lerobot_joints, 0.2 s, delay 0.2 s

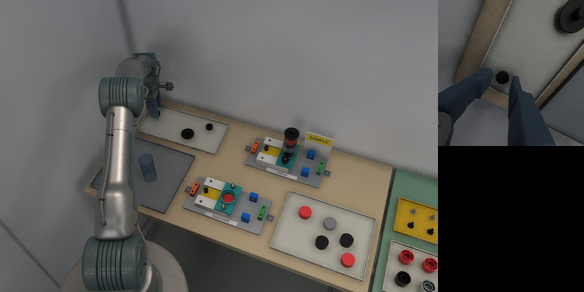R joints -34 64 61 0 55 -82, 621 404 38, 0 0 -100, -90 -43 0, 36. Torso joints 249. Base. Camera -148 -421 1261, 50 35 -79, 55 -84 -2
{"j1.pos": -34.3, "j2.pos": 63.7, "j3.pos": 60.9, "j4.pos": 0.2, "j5.pos": 55.3, "j6.pos": -81.5, "grip.pos": 40, "t1.pos": 249.3, "forward.pos": 0.0, "left.pos": 0.0, "turn_left.pos": 0.0}

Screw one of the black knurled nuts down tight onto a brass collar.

{"j1.pos": -34.3, "j2.pos": 64.8, "j3.pos": 60.3, "j4.pos": 0.2, "j5.pos": 54.8, "j6.pos": -81.5, "grip.pos": 40, "t1.pos": 249.3, "forward.pos": 0.2, "left.pos": 0.1, "turn_left.pos": 0.0}
